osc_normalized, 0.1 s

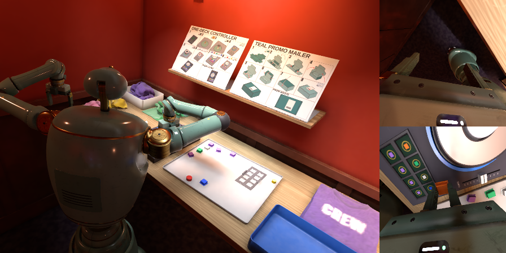R 409 -207 88, 0 -1 -100, 74 -67 1, 25. L 367 399 199, 0 1 -100, 0 -100 -1, 110. Base. Camera -717 -453 826, 87 10 -49, 18 -98 11

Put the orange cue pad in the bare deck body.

[0.032, 0.145, 0.004, 0.001, 0.000, 0.059, 0.99, 0.000, 0.000, 0.000, 0.000, 0.000, 0.000, -1.00, 0.000, 0.000, 0.000]
